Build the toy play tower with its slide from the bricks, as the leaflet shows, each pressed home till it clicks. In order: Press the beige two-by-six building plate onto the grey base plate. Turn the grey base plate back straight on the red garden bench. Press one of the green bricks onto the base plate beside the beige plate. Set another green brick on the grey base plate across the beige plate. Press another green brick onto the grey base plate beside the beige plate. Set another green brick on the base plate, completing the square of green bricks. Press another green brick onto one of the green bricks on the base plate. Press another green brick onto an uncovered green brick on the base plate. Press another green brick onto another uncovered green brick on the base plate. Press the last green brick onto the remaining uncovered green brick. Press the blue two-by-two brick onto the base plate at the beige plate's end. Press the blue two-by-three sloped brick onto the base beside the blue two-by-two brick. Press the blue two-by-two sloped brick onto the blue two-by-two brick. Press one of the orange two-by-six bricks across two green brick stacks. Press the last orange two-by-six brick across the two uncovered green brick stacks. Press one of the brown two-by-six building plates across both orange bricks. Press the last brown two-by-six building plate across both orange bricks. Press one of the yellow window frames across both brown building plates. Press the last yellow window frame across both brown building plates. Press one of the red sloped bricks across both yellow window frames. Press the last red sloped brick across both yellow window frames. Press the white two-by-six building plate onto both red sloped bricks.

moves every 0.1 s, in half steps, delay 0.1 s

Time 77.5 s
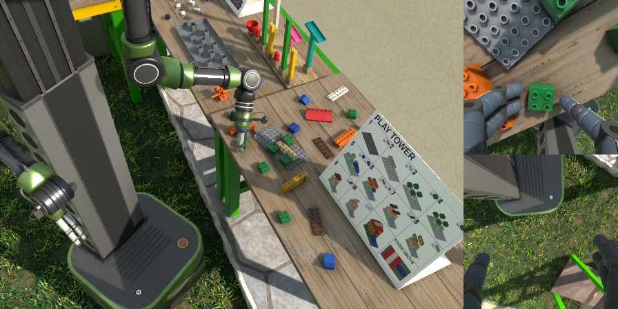C551 R376770405500600500581500441126t500425646i512574647m488574647e331672441 L506786497500600500484500401046t500532645i512469647m488469647e435693491

hold
hold
Lt500496500i500505500m500505500
Lt500488500i500513500m500512500
Lt500488500m500512500
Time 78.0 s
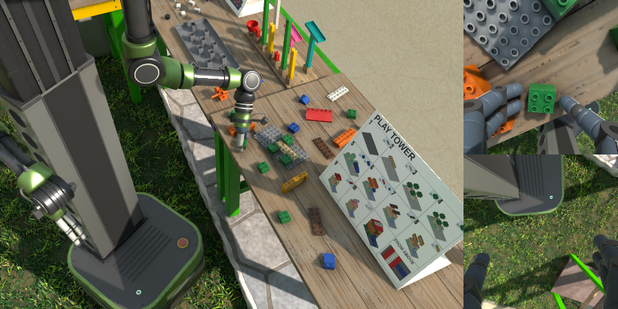C551 R376770405500600500581500441126t500425646i512574647m488574647e331672441 L506787498500600500484500401042t500530645i512471647m488471647e435693491

Lt500496499i500504499m500504499
Lt500487495i500510496m500510496
Lt500476489i500518492m500518492
Lt500471486i500523491m500523491
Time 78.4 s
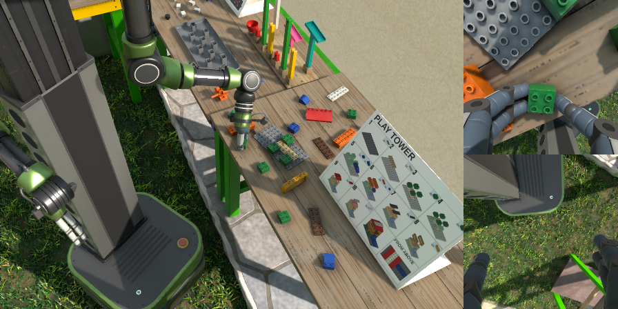C551 R376770405500600500581500441126t500425646i512574647m488574647e331672441 L506787498500600500484500401027t500523645i512479646m488479646e435693491

Lm500523491
Li500523491
Lm500524491
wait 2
L500494500
